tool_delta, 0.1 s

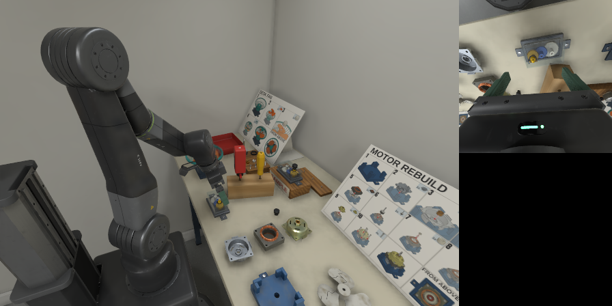R -45 550 632, 25 96 9, -32 -1 95, 110. Base. Camera 649, -1 52 85, 100 2 0

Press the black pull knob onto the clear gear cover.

R474470497504506515460 B500500500
